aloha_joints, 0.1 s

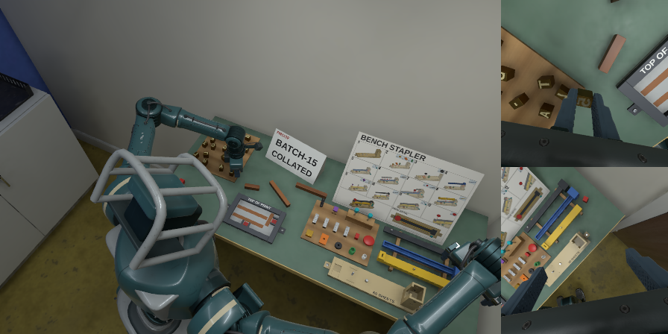R joints 125 55 -98 52 -89 102 -172, 531 -517 384, 29 -5 -96, -20 -98 -1, 110. L joints 99 53 -109 107 91 -77 14, 444 242 76, 1 0 -100, -64 -77 -1, 21. Torso joints 352. Base. Camera -37 -395 1203, 38 45 -81, 76 -65 1
[1.726, 0.920, -1.906, 1.871, 1.591, -1.336, 0.240, 0.19, 2.183, 0.959, -1.705, 0.915, -1.559, 1.783, -3.008, 1.00, 0.352, 0.000, 0.000, 0.000]

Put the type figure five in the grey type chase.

[1.703, 0.830, -1.884, 1.996, 1.556, -1.333, 0.182, 0.00, 2.183, 0.959, -1.705, 0.915, -1.559, 1.783, -3.008, 1.00, 0.352, 0.000, 0.000, 0.000]
